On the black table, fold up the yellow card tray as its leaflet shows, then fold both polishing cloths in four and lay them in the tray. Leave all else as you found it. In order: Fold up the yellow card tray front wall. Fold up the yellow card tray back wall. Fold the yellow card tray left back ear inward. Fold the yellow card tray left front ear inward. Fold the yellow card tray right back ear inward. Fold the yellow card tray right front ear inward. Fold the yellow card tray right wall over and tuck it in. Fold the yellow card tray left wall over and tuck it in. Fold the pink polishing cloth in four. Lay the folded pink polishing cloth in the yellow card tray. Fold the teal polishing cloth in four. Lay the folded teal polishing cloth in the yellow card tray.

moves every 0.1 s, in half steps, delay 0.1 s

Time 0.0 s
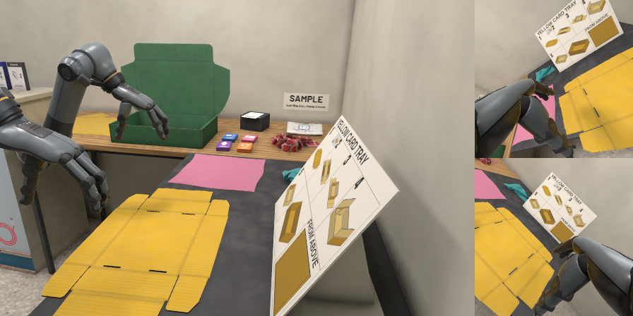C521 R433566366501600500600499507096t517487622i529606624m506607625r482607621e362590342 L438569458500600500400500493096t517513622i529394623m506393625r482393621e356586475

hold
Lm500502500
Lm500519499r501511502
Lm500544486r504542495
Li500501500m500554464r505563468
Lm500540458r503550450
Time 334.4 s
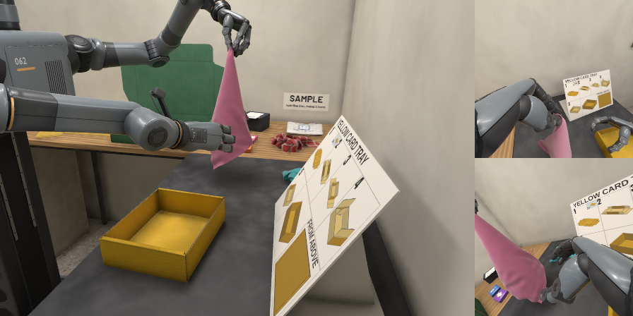C521 R484567454501542591600500499062t516507623i527586625m506586624r484587621e386526362 L500514498489582443402500518000t515464625i524450625m506450625r487452621e421522581

hold
hold
hold
hold
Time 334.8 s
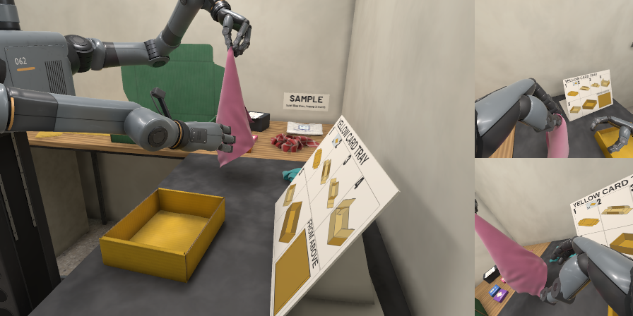C521 R484567454501542591600500499062t516507623i527586625m506586624r484587621e386526362 L500514498489582443402500518000t515464625i524450625m506450624r487452621e421522581

hold
hold
hold
hold
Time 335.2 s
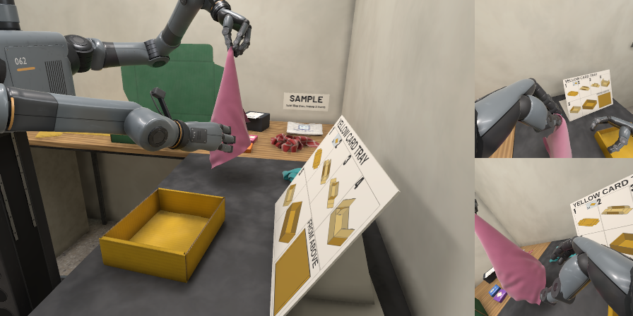C521 R484567454501542591600500499062t516507623i527586625m506586624r484587621e386526362 L500514498489582443402500518000t515464625i524450625m506450624r487452621e421522581

hold
hold
hold
hold
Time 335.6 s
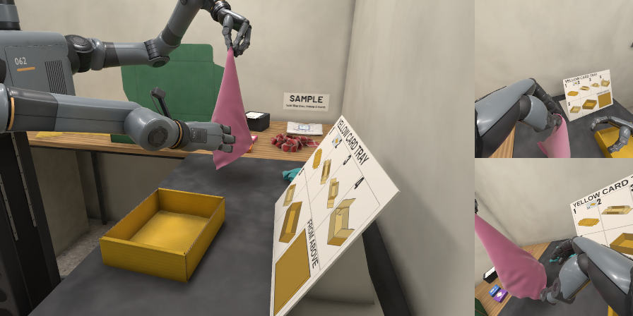C521 R484567454501542591600500499062t516507623i527586625m506586624r484587621e386526362 L500514498489582443402500518000t515464625i524450625m506450624r487452621e421522581

hold
hold
hold
hold
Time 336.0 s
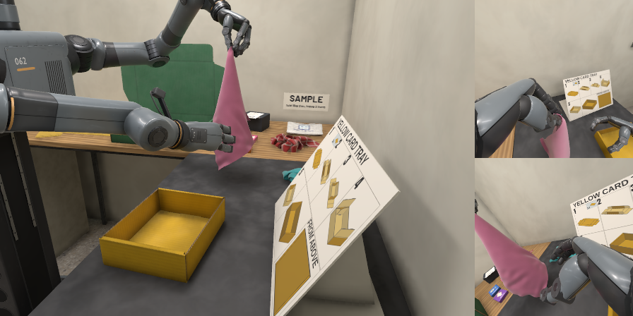C521 R484567454501542591600500499062t516507623i527586625m506586624r484587621e386526362 L500514498489582443402500518000t515464625i524450625m506450624r487452621e421522581

hold
hold
hold
hold
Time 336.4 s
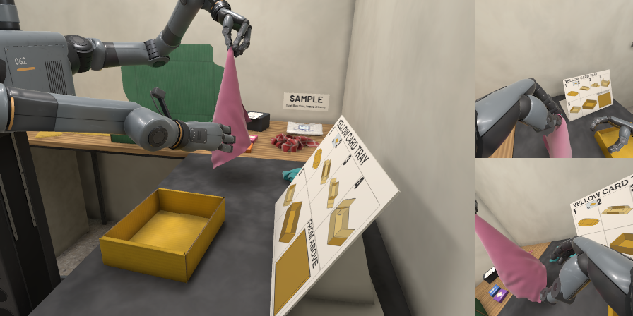C521 R484567454501542591600500499062t516507623i527586625m506586624r484587621e386526362 L500514498489582443402500518000t515464625i524450625m506450624r487452621e421522581

hold
hold
hold
hold
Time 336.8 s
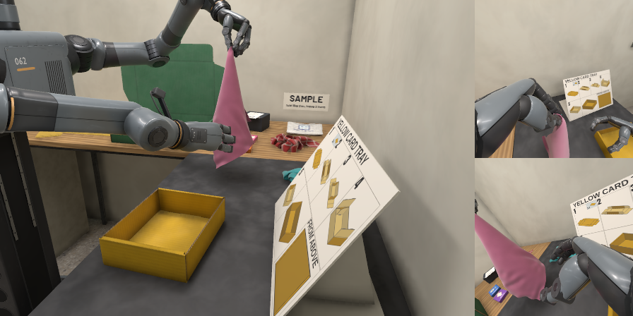C521 R484567454501542591600500499062t516507623i527586625m506586624r484587621e386526362 L500514498489582443402500518000t515464625i524450625m506450624r487452621e421522581

hold
hold
hold
hold
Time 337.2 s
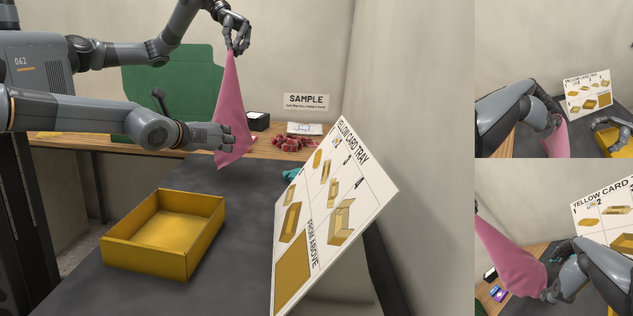C521 R484567454501542591600500499062t516507623i527586625m506586624r484587621e386526362 L500514498489582443402500518000t515464625i524450625m506450624r487452621e421522581

hold
hold
hold
hold
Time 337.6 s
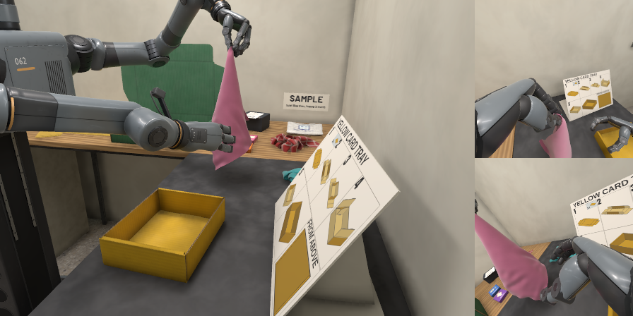C521 R484567454501542591600500499062t516507623i527586625m506586624r484587621e386526362 L500514498489582443402500518000t515464625i524450625m506450624r487452621e421522581

hold
hold
hold
hold
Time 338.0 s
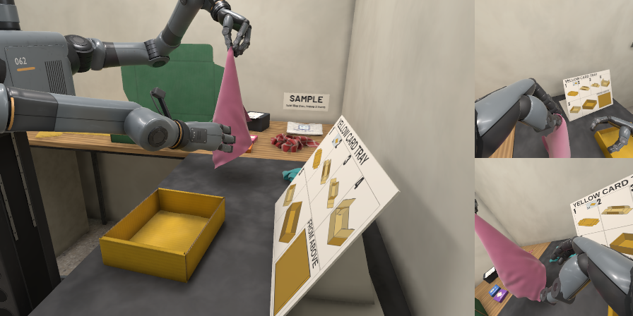C521 R484567454501542591600500499062t516507623i527586625m506586624r484587621e386526362 L500514498489582443402500518000t515464625i524450625m506450624r487452621e421522581

hold
hold
hold
R497500486491492496500t500504500i500496500m500497500r500496500 L503498520503500499500
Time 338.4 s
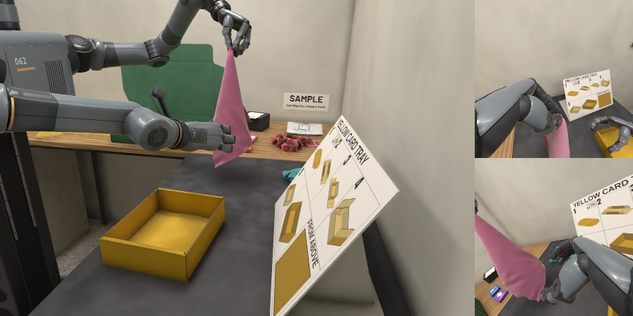C521 R484567454501542591600500499062t516507623i527586625m506586624r484587621e386526362 L500514498489582443402500518000t515464625i524450625m506450624r487452621e421522581

R490500475482482496500t500510500i499491500m500491500r501491500 L506498541505500498500
R483500470479476494500t500512500i499488500m500488500r501488500 L507500550504500500500
R483500470477476493500t500503500i500499500m500499500r501494500 L506500552504500500500
R486498469477476493500t500499500i500499500m500499500r500499500 L506502552504500500500
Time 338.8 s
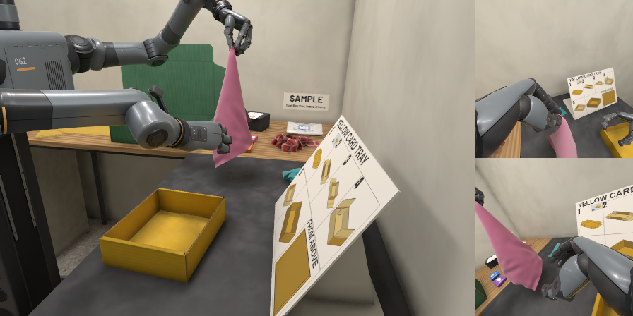C521 R481567447490556583599497514043t516517624i526576625m506577624r485576621e383531361 L501514508490583446402500518000t515464624i524450625m506450624r487452621e418521584

R487498472477476493500t500503500i500497500m500497500r500498500 L507502550504500500500
R487502472477476493500t500504500 L507502550504500500500
R489502472477476493500t500501500i500499500m500499500 L505502549506500500500
R490502475475476493500t501504500i500497500m500499500 L504502546506500500500
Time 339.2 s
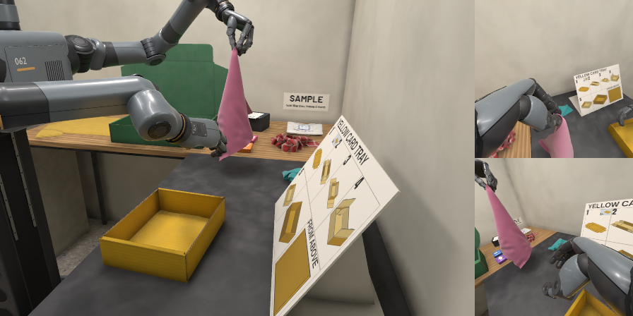C521 R478568441480569569595495532039t516518624i526574625m506574624r485574621e384530361 L503515518490585449402500518000t515464624i524450625m506450624r487452621e416521587

R492502476475476493500t500502500i500499500 L505502544504500500500
R491502478477476493500t500504500i500498500 L505504544505500498500
R491504479477476493500t499500500i500501500 L505508543507500498500
R492504482476476491500t500499500e516486508 L504514540507500498500
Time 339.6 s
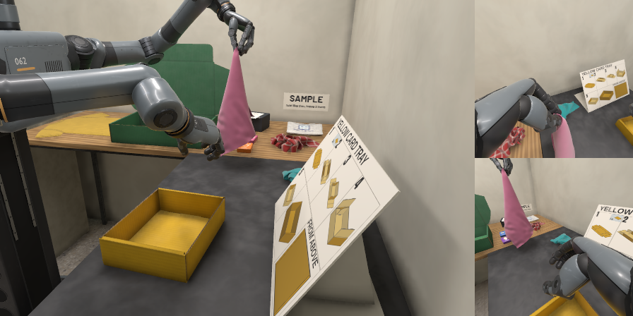C521 R476569435474581552587497549035t516521624i526573625m506574624r485574621e386528362 L504516528491587452402500518000t515464624i524450625m506450624r487452621e413520589

R494504483476476489500t500499500e511484504 L503518537507500498500
R496504483480476486500e507490503 L502520535507500498500e487498512
R493506485482476485500 L501520530506500500500
R495504485485478484500 L503516527504500500500
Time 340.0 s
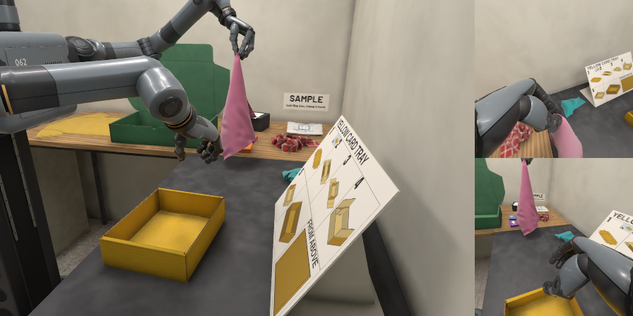C521 R475571431475591534577498564037t516520624i526574625m506574624r485574621e387526363 L505520536492590457402500518000t515464624i524450625m506450624r487452621e410520591

R492508486485478484500 L501524520504500500500
R495508485485478484500 L500534500507502498500
R494508487487478484500 L498546478509504499500
R496508488487480484500 L496554464509506499500
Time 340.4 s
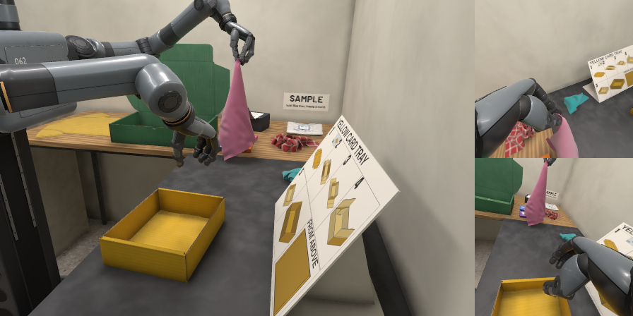C521 R474573427482596520565497576037t516520624i526574625m506574624r485574621e387526363 L505527537492592461402500520000t515464624i524450625m506450624r487452621e409522592

R496508488487480484500 L497554458507508498500
R495508492487482484500 L495554456507510498500
R496508492488482487500 L495552456508510496500
R496508492490484488500 L494552453506510496500
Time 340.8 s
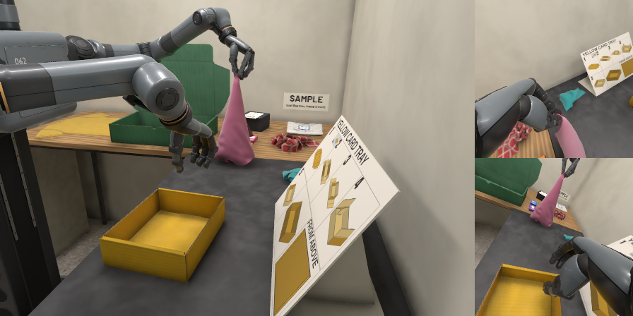C521 R473574425491599509554498584037t516520624i526574625m506574624r485574621e386526362 L504539527491594467404500526000t515464624i524450625m506450624r487452621e410526591

R496508492490484488500 L496552449505510498500
R498506495490486488500 L494550447507510498500
R499506497491488490500 L496548447508510496500
R499504497496492494500 L496550449508512496500
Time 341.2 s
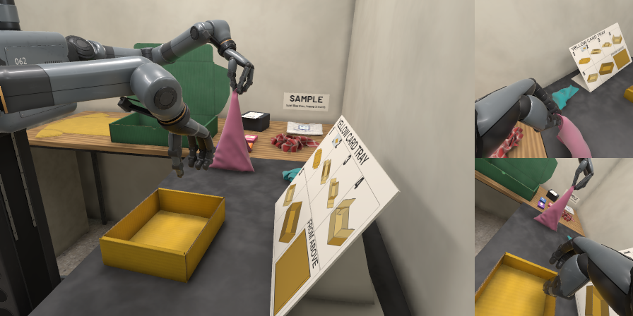C521 R473576423499600501544499590037t516520624i526574625m506574624r485574621e385526362 L503550516490596473406500534000t515464624i524450625m506450624r487452621e413531588

L495548451507512498500
L497546452506518496500
L496544454506524496500
L495544456506528496500
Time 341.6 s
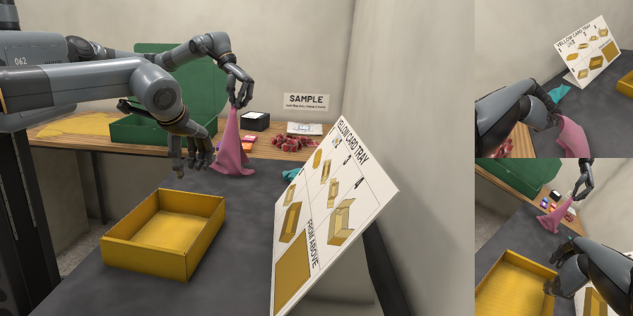C521 R473576423500600501543499590037t516520624i526574625m506574624r485574621e385526362 L502560506489597479411500546000t515464624i524450625m506450624r487452621e417536583

L495544456504528495500
L495542456505528493500
L495542456505528493500e517510477
L497540458504528495500e518510475
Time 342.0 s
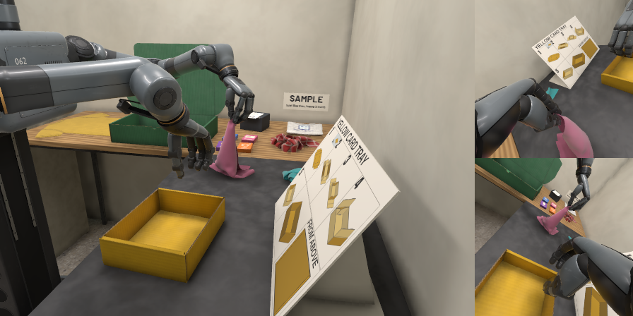C521 R473576423500600501543499590037t516520624i526574625m506574624r485574621e385526362 L501570497490598485423501564000t515464624i524450625m506450624r487452621e421539578

L496540460506526496500
L496536460507526494500
L496534464504526495500
L498522478501516496500
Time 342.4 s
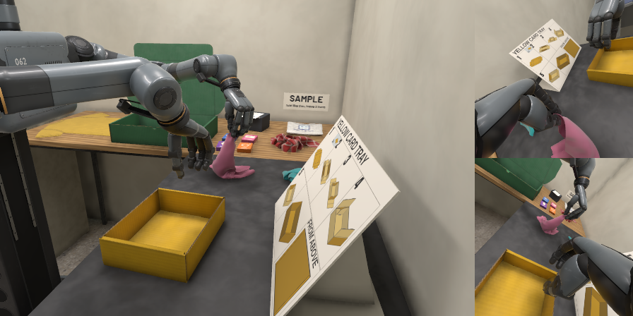C521 R473576423500600501543499590037t516520624i526574625m506574624r485574621e385527362 L500578489490599491437501578000t515464624i524450625m506450625r487452621e424542572

L499506491501506498500
hold
hold
hold
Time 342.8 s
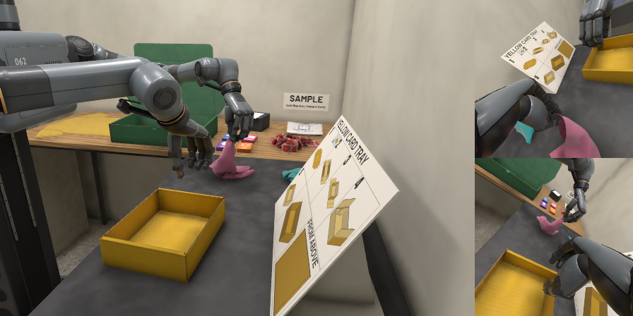C521 R473576423500600501543499590037t516520624i526574625m506574624r485574621e385527362 L500579488491599492439501579000t515464624i524450625m506450625r487452621e425543571

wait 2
L497514486503510499500
L496528471505522498500
L496534464504528495500
L498532465502528494500
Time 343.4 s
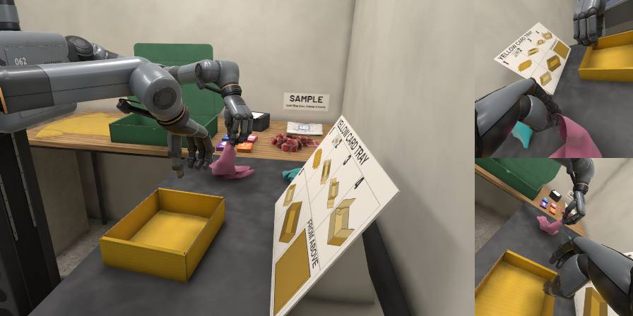C521 R473576423500600501543499590037t516520624i526574625m506574624r485574621e385527362 L500582485491599494446500584000t515464624i524450625m506450625r487452621e426543568

L497530467501526496500
L498526471501526496500
L497524475501526496500
L497524475500524496500
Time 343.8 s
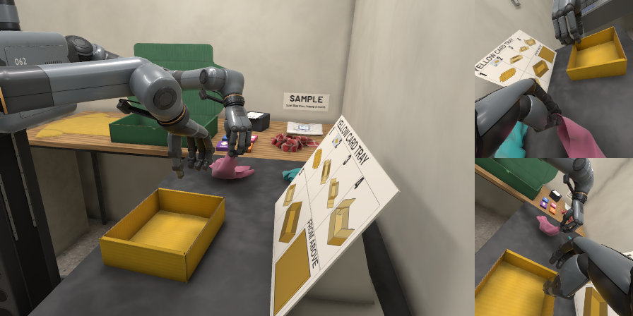C521 R473576423500600501543499590037t516520624i526574625m506574624r485574621e385527362 L499589477494600498466500594000t515464624i524450625m506450625r487452621e429546560

L497522473500524496500
L498522476501524496500
L498520478501524496500
L498522478500524496500
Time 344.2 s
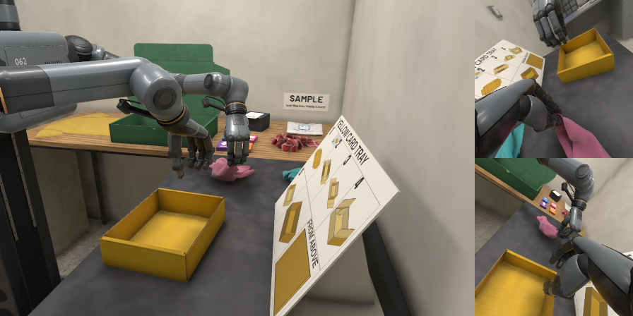C521 R473576423500600501543499590037t516520624i526574625m506574624r485574621e385527362 L499594472496600499484500599000t515464624i524450625m506450625r487452621e431547553

L498520478500522496500
L499520480501520496500
L499520480501520498500
L499522480501522498500
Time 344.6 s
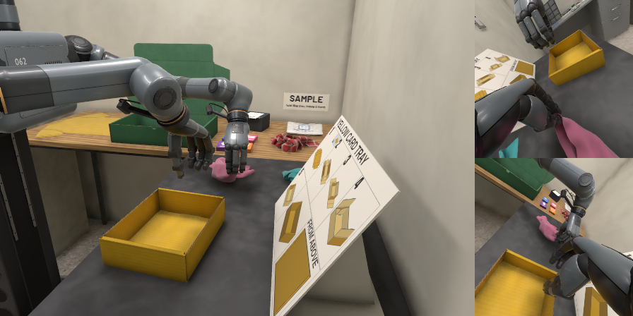C521 R473576423500600501543499590037t516520624i526574625m506574624r485574621e385527362 L498598468499600500500500600000t515464624i524450625m506450625r487452621e433548546

L499522480501520498500
L498522482501518498500
L499520485501518498500
L499520485500518500500
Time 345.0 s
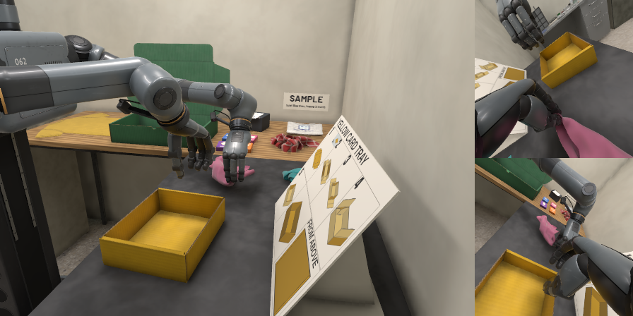C521 R473576423500600501543499590037t516520624i526574625m506574624r485574621e385527362 L498603464500600500515500599000t515463624i524450625m506450625r487452621e434547538

L497520484500516500500
L499518485500514500500
L499512491500508500500
hold
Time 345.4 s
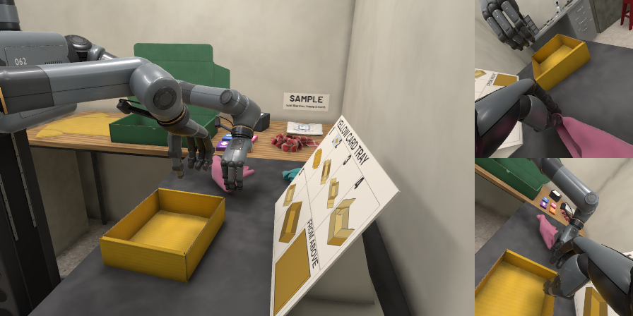C521 R473576423500600501543499590037t516520624i526574625m506574624r485574621e385527362 L498608460499600500526500597000t515463624i524450625m506450625r487452621e434547530

hold
hold
hold
hold
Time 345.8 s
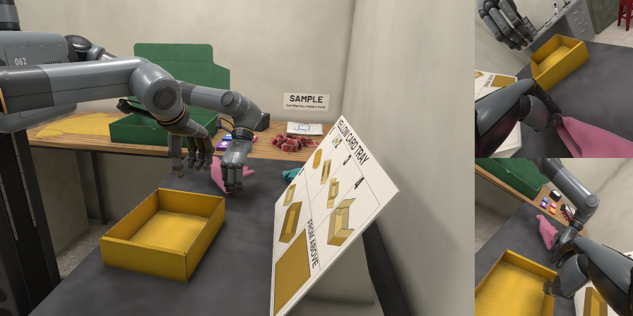C521 R473576423500600501543499590037t516520624i526574625m506574624r485574621e385527362 L498608460500600500526500596000t515463624i524450625m506450625r487452621e434547530

Lt503485495i499507497m500501498r500499500
Lt502496498i500496500m500492500r499490501
Lt502510499i501484501m500483501r498480500
Lt502516500i502477500m500481501r498477501
Lt501516500i502480499m500486500r499488499
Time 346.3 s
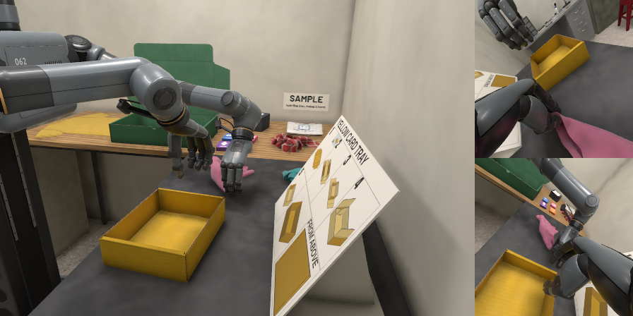C521 R473576423500600501543499590037t516520624i526574625m506574624r485574621e385527362 L498608460500600500526500596019t517471624i525437626m506434625r486434622e434547530

Li501489499m500492500r499493499
Lm500497500
hold
hold
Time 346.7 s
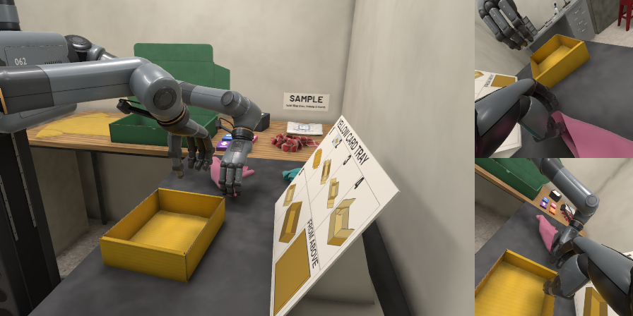C521 R473576423500600501543499590037t516520624i526574625m506574624r485574621e385527362 L498608460500600500526500596037t517480623i526426625m506427625r485427621e434547530

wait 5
L500490496500498500500
L500468487500492500500
L502448488500484500500e505484526
L505434498500480500500
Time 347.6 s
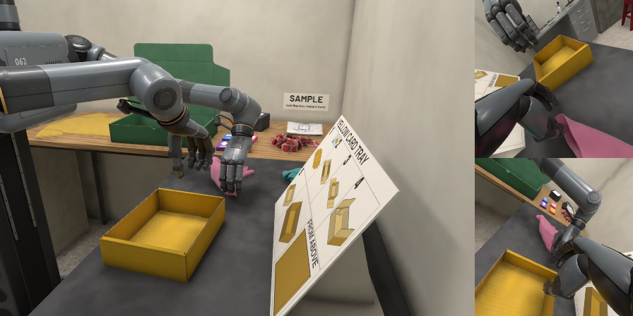C521 R473576423500600501543499590037t516520624i526574625m506574624r485574621e385526362 L498602458500600500520500598037t517480623i526426625m506427625r485427621e435545533

L507430511500478500500
L511434517500478500500
L512444519500476500500
L512460519500474500500
